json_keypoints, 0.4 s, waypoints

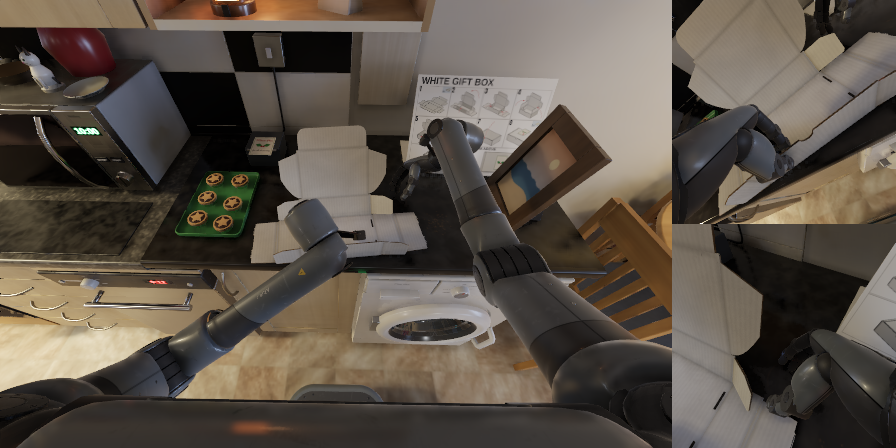R 666 -185 53, -44 41 -80, 90 19 -40, 50, tips 17 14 123, 27 80 125, 6 80 124, -13 40 67. L 462 36 48, -13 -2 -99, -99 -7 13, 0, tips 16 -36 123, 24 -50 123, 6 -49 122, -14 -43 56. Base. Head 1 52. Camera 121 1 590, 61 1 -79, 1 -100 0
{"right": {"points": [719.0, -234.3, 148.8, 634.4, -192.1, 67.0, 696.8, -178.6, 39.1], "thumb": [17.0, 13.9, 123.2], "index": [26.6, 79.9, 124.5], "middle": [5.6, 80.2, 124.3], "ring": [-13.1, 40.1, 67.2]}, "left": {"points": [477.8, 38.4, 166.8, 452.2, 35.5, 49.2, 471.9, 36.9, 46.6], "thumb": [16.1, -36.3, 122.8], "index": [23.7, -49.7, 123.1], "middle": [5.6, -49.0, 121.9], "ring": [-13.6, -43.0, 56.3]}, "base": [0.0, 0.0, 0.000], "head": [0.014, 0.914]}

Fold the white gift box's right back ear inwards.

{"right": {"points": [718.7, -230.3, 146.0, 632.8, -200.2, 60.4, 694.5, -184.3, 32.4], "thumb": [16.9, 13.5, 123.3], "index": [26.6, 79.7, 124.5], "middle": [5.6, 81.3, 124.5], "ring": [-13.1, 40.2, 66.5]}, "left": {"points": [479.6, 39.7, 153.7, 452.4, 37.2, 36.4, 472.4, 38.6, 33.5], "thumb": [20.3, -66.7, 108.7], "index": [22.8, -36.7, 116.5], "middle": [5.6, -37.7, 115.8], "ring": [-13.4, -42.5, 56.7]}, "head": [0.020, 0.906]}
